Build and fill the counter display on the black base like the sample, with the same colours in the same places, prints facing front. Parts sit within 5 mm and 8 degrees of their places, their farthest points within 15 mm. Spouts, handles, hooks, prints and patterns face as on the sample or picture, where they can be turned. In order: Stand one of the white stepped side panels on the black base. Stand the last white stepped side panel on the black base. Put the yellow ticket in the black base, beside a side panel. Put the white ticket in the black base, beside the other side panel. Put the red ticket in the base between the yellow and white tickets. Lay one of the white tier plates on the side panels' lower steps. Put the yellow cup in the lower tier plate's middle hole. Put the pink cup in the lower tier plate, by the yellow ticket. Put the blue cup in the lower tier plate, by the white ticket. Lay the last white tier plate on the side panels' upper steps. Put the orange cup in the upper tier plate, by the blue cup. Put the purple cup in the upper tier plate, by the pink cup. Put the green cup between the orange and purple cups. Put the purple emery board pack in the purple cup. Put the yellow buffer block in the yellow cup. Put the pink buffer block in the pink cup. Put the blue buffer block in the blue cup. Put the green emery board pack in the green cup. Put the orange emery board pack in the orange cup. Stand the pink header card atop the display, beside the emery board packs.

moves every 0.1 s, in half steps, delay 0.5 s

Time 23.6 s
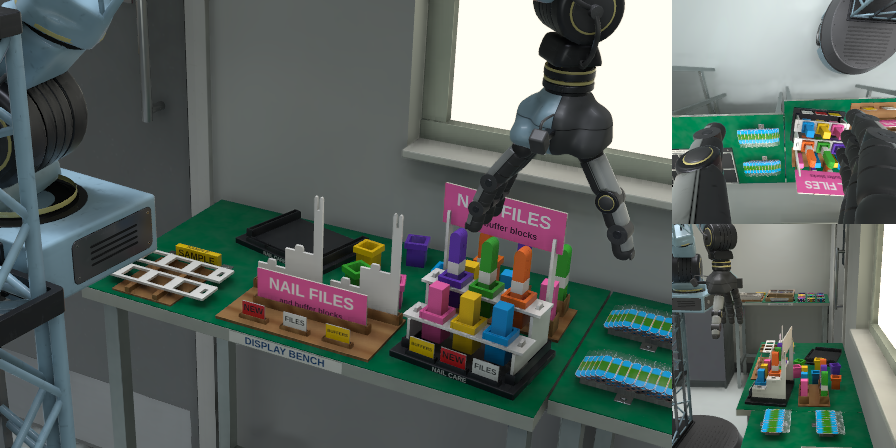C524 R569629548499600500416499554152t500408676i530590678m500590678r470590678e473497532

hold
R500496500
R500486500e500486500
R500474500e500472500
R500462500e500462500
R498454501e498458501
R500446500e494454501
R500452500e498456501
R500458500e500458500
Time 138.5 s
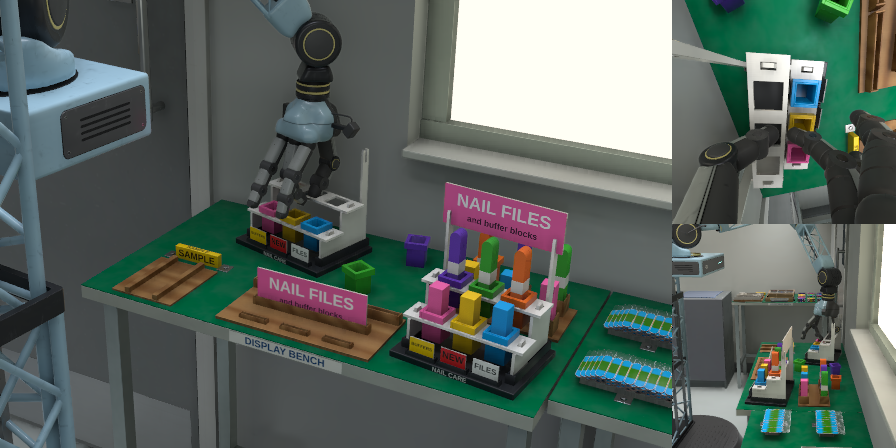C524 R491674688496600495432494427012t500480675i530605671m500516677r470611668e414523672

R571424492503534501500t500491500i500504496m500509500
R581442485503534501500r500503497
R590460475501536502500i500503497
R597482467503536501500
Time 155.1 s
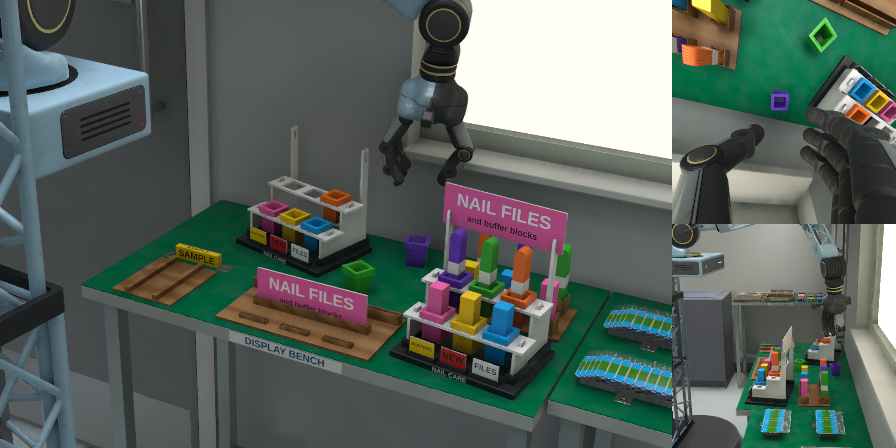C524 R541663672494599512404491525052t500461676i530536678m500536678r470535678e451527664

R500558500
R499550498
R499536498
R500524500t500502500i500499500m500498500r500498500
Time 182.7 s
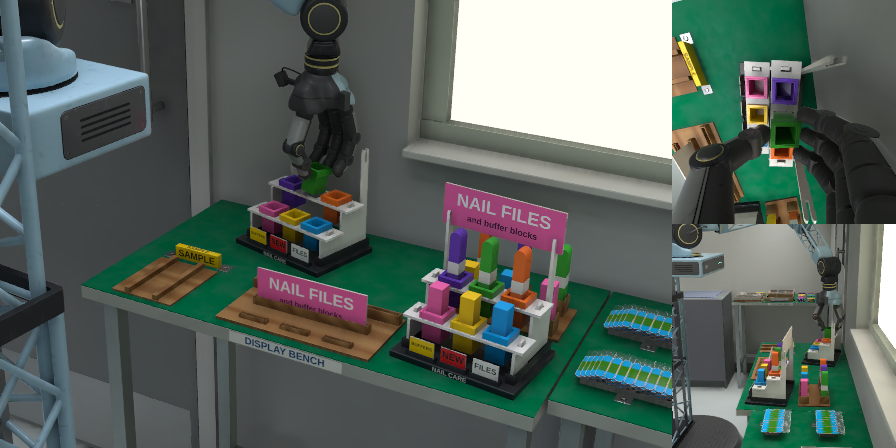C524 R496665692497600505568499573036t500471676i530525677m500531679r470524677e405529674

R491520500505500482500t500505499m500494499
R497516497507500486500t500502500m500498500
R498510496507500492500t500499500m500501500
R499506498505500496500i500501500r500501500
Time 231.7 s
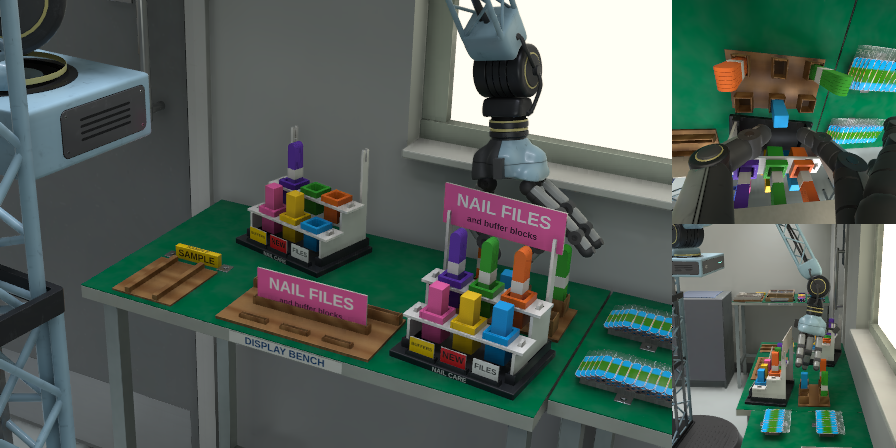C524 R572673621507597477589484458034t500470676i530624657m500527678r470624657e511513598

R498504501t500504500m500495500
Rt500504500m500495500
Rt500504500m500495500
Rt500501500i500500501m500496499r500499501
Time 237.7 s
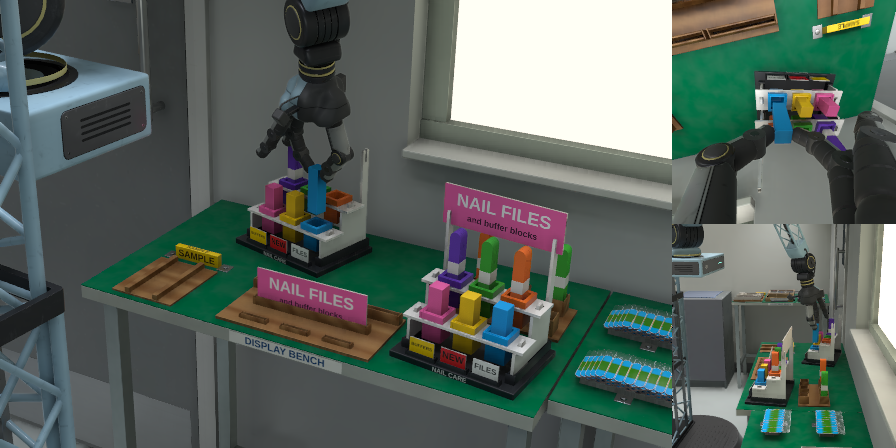C524 R495659673501597522426486566019t500477676i530603673m500519678r470599675e502494595

R498516501497500499500
R498522501
R498522501
R499526498t500508497i500504497m500490497
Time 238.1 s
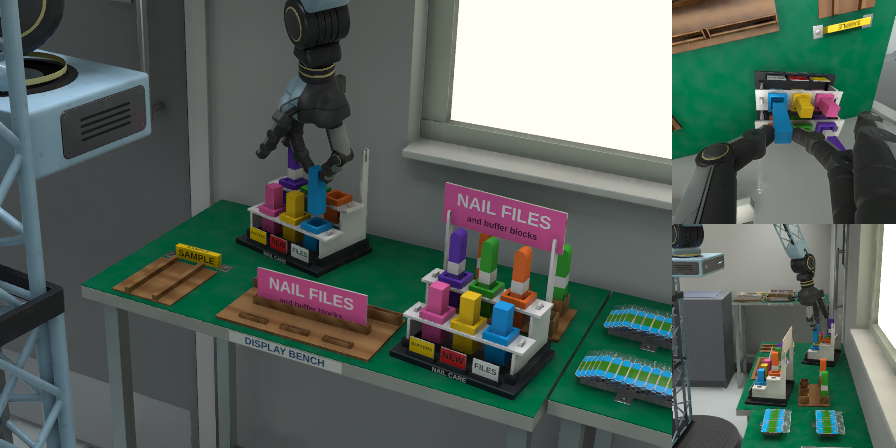C524 R495659673501597522426486566019t500477676i530603673m500519678r470599675e502494595

R499532498
R500540500
R500544500e506530524
R502536499e507528516
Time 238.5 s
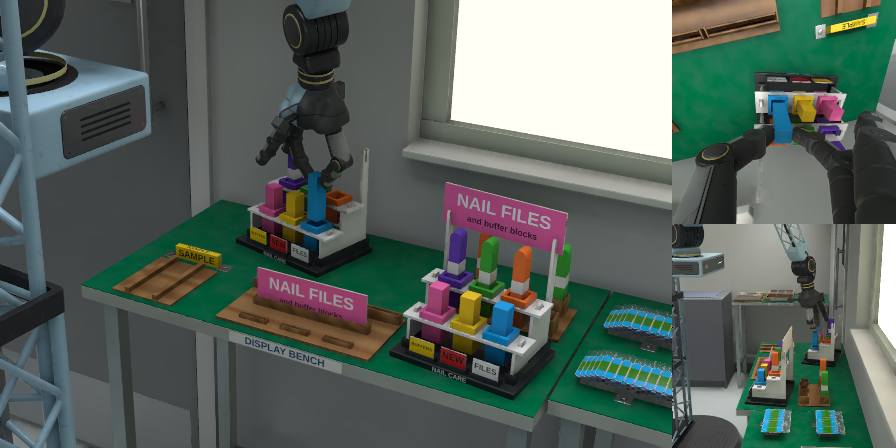C524 R495664673501598521426487566019t500477676i530603673m500519678r470599675e502496599

R502524499e505518511
R497512499
hold
R500502500
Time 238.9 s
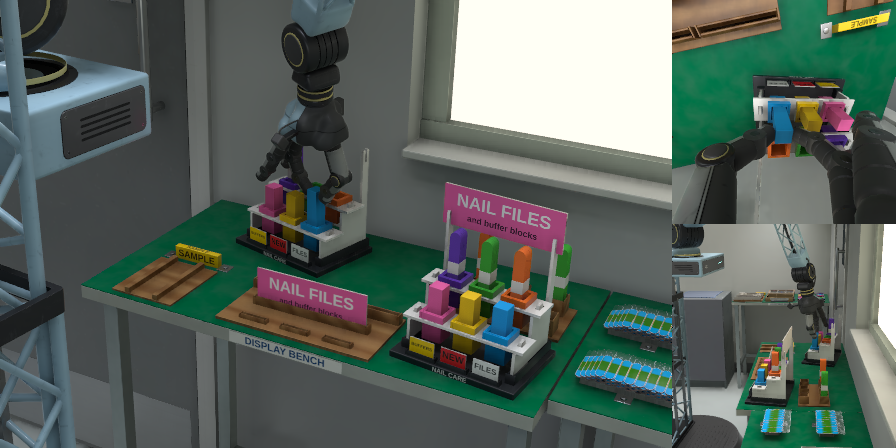C524 R495671673501598521426487566019t500477676i530602674m500519678r470599675e503502604

hold
Rt500505498i500505497m500492497
Rt500502499i500502499m500497499
R500504500t500499500i500501500m500501500
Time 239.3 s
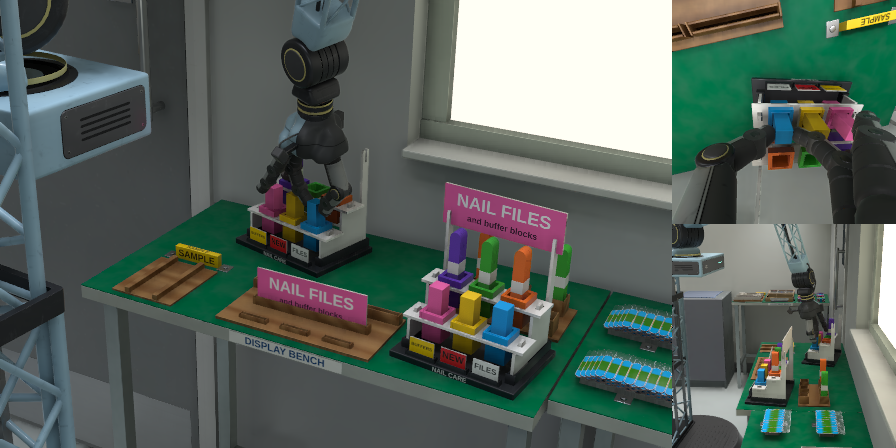C524 R495675673502598521426487566019t500477675i530601674m500519678r470599675e503504605

Ri500499500
Rt500499500m500501500
Rt500499500i500498501
Rt500496500i500501500m500504500r500505497
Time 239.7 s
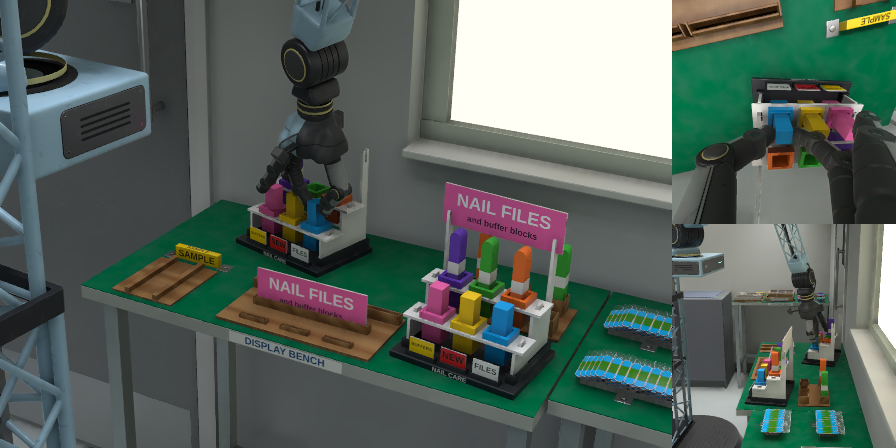C524 R495675673502598521426487566020t500477675i530603674m500520678r470599675e503504605

Rt500495500m500505500
R500498500t500496500i500506497r500507496
R500484500t500499500i500510494m500502500r500508495
R501468497i500512491r500511493
R506446495500496500500i500509494r500513491
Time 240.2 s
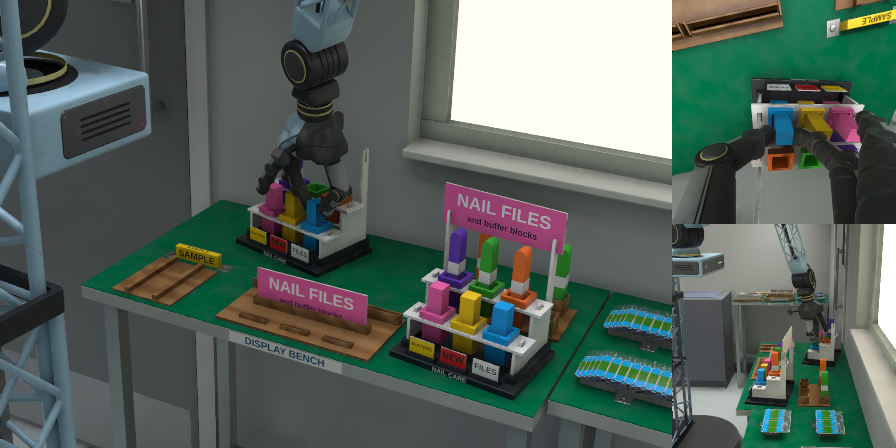C524 R495675673502598521426487566023t500476675i530601674m500522678r470599675e504505606

R515434489501490502500i500511492r500512491e509464437
R536440477503488501500i500511491r500509492e525476414
R554458464503486503500t500499501i500509492m500499500r500507494e530490412
R571476457502484504500t500501500m500497499e533502413
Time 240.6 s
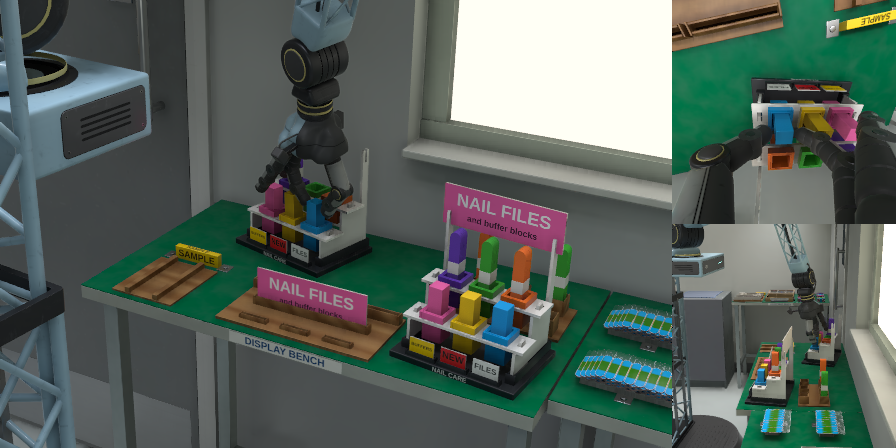C524 R495673673502598521426487566031t500472675i530607671m500526678r470608670e503502604

R580488453502482504500t500504499i500499500m500493498r500503497e535516414
R587496450502482504500t500501500i500501499m500499500r500503497e537524413
R590498451502482504500e540536409
R589498455502482504500i500503498m500503501r500502498
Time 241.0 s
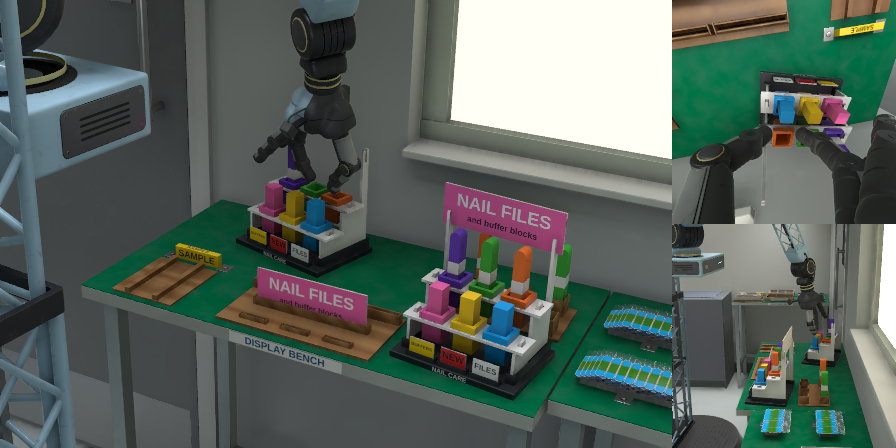C524 R502660668499597523421486559031t500472676i530622660m500526678r470619662e506495589

R594496455501482502500
R597494458501482502500
R596492461501482502500
R597494462501486502500
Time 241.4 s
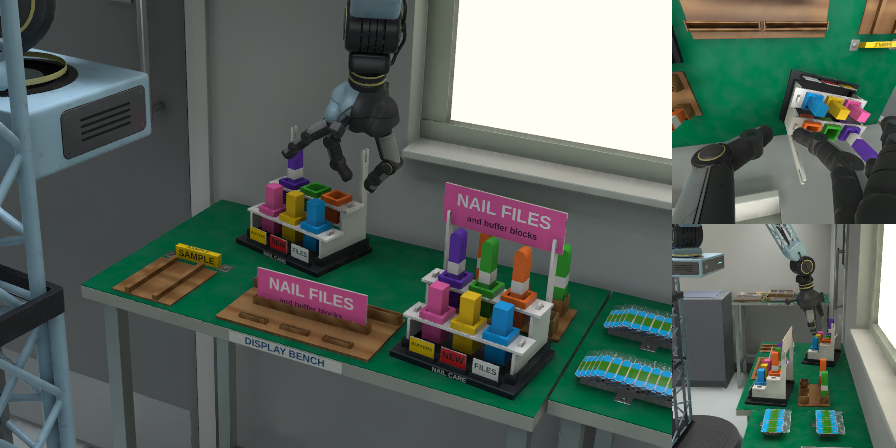C524 R517658659494597523415483550025t500474675i530623658m500522677r470623658e513500570

R598492464501490502500e519558445
R598494464503494501500e515552456
R600494463e511542471
R598496464499500498500e510538482
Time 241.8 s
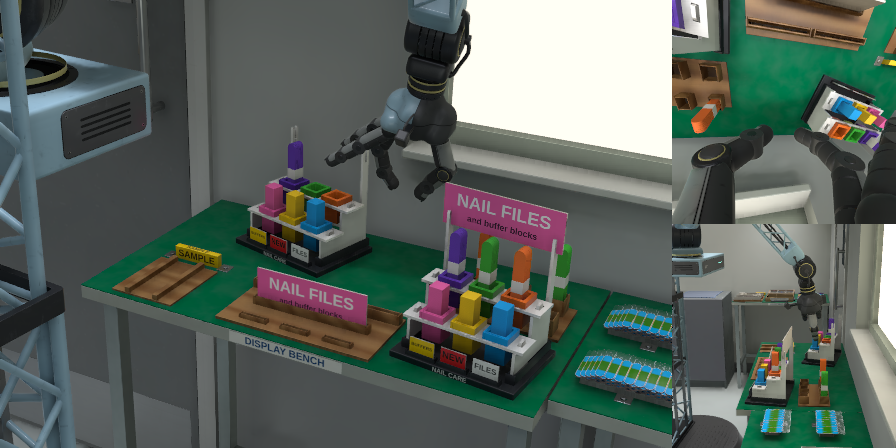C524 R537657650489597523409480537028t500473676i530625656m500524678r470625657e521513551

R596498465
R597504462
R597508462
R589518464
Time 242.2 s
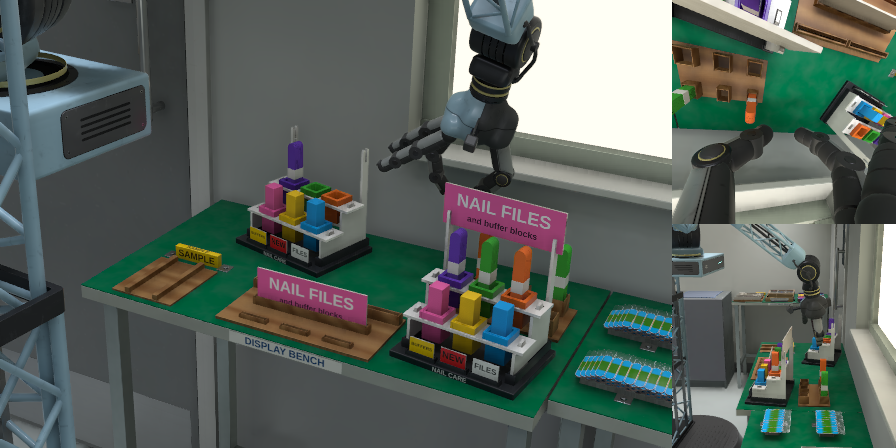C524 R559655642485596523407478530028t500473676i530625657m500524678r470625657e524524541

R574530471
R554534480
R528530489
R508522499
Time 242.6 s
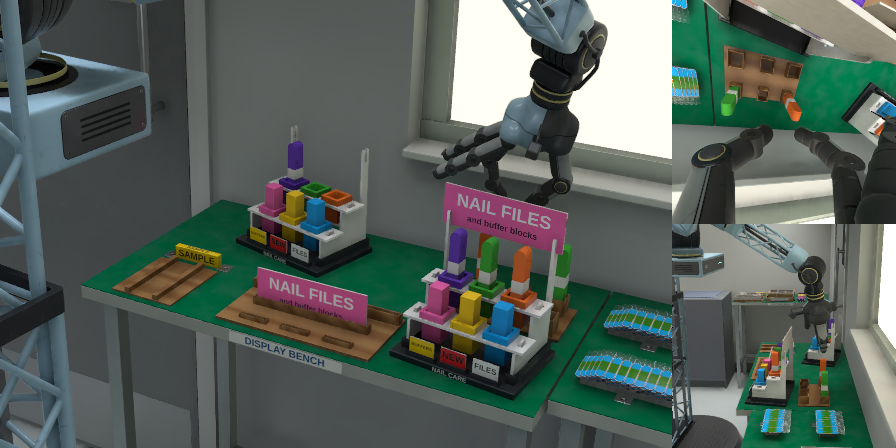C524 R580655634485596523407479530028t500473676i530625657m500524678r470625657e526534539

hold
hold
hold
R499514498e501512497
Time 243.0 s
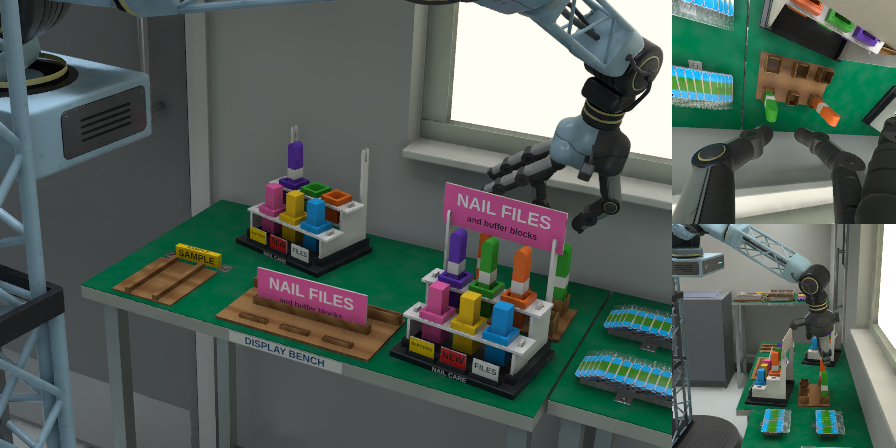C524 R595662628485596523407478530028t500473676i530625657m500524678r470625657e528544542

R499528498e504526498
R498538501
R501540502t500502500m500498500
R498536501t500505500m500495500
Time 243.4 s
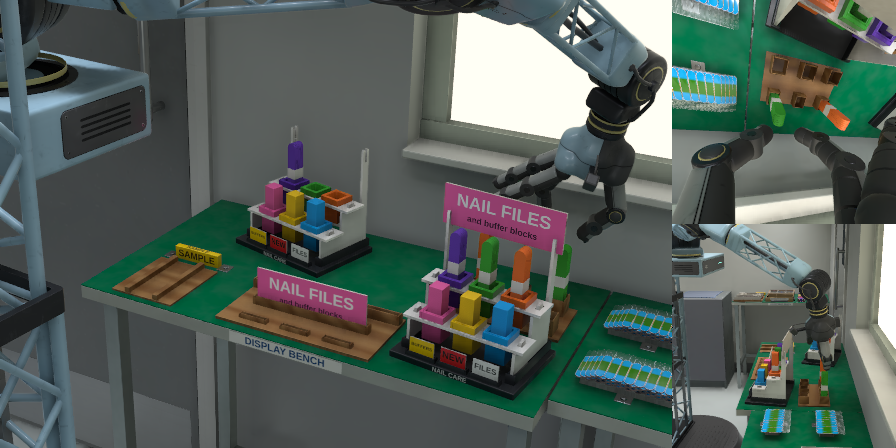C524 R595663628486596523407479531028t500473676i530625657m500524678r470625657e528544542

R499528498
R499514498t500505500m500495500
Rt500505500m500495500
R500500500t500505500m500495500
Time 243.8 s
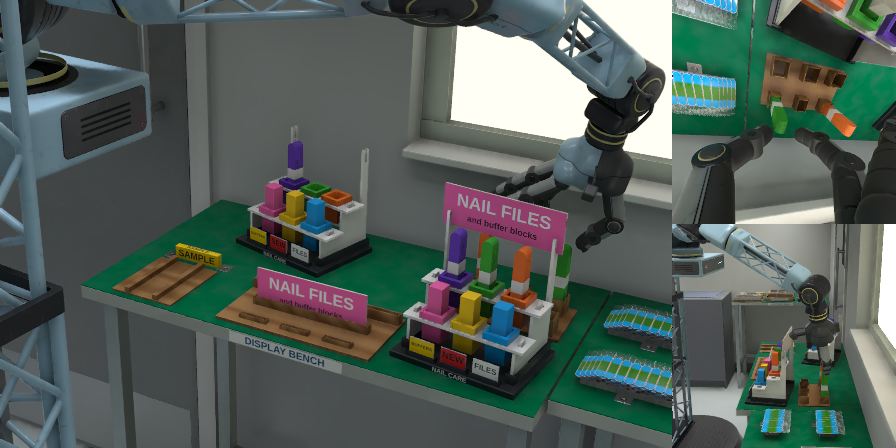C524 R595670628486596523407479530028t500473676i530625657m500524678r470625657e529550543

Rt500501500m500499500
R500500500t500502499i500499501m500495498r500498502
Rt500505498i500495504m500490496r500493506
Rt500507497i500491508m500488495
